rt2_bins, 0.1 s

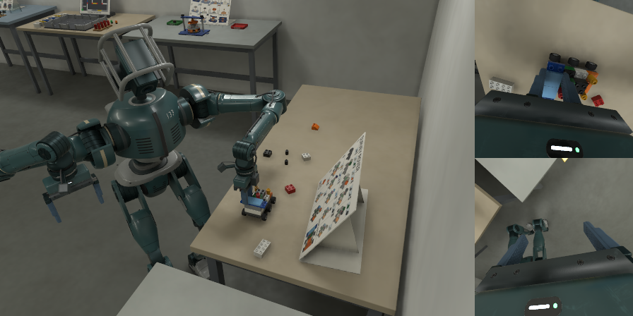R 369 -361 306, 0 0 -100, 0 -100 0, 110. L 436 165 89, 0 0 -100, -51 86 0, 31. Base. Camera 1295 -411 996, -69 44 -58, 58 81 -7

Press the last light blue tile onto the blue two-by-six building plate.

0 128 128 128 128 128 128 0 128 128 128 128 127 130 148 128 128 128
